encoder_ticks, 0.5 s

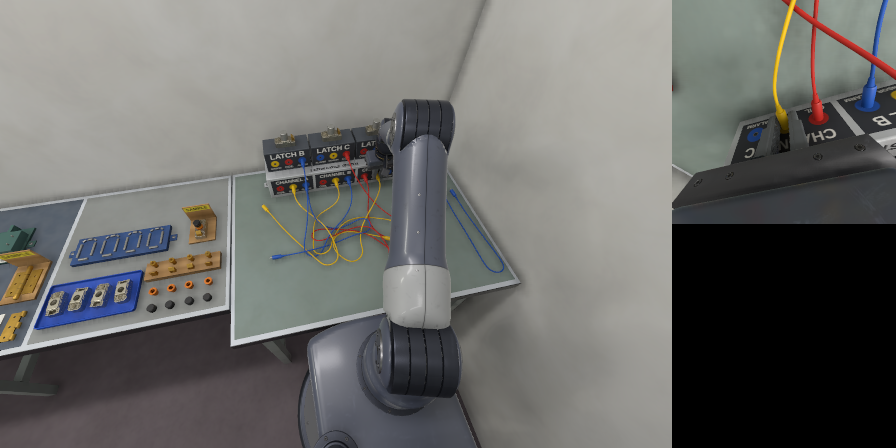R joints 15 66 55 5 48 -18, 679 -157 52, 21 0 -98, 0 100 0, 15. Torso joints 538. Base. Camera 12 138 753, 56 -12 -82, -20 -98 0
2223,2798,2673,2100,2590,1840,15,538,0,0,2048

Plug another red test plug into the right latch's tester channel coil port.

2226,2773,2711,2100,2575,1845,24,538,0,0,2048
